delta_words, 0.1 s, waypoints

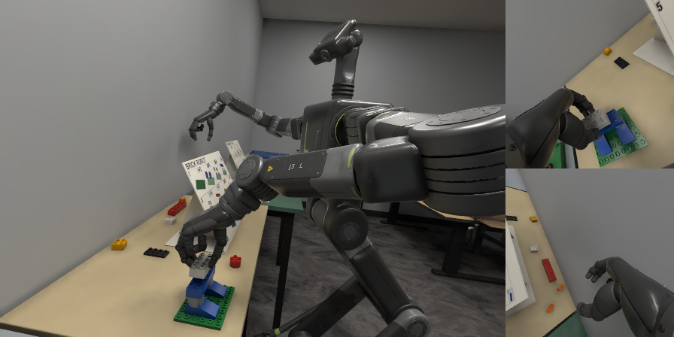R -232 78 1200, 1 100 0, -88 0 -47, 49, tips 15 15 124, 24 79 125, 6 79 125, -10 40 66, -21 39 59. L -79 291 498, 0 100 0, 99 0 -13, 25, tips 15 -26 124, 24 -66 125, 7 -67 125, -10 -42 56, -22 -42 51. Base. Camera 390, 2 16 99, 100 -10 0

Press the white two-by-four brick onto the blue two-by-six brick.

R near 1 tipaway 0 open 1t500499500r500500500l500500499 L right 2 down 5 away 2 close 14t504464484i497520493m499517493r500500500l500500500 B501500500
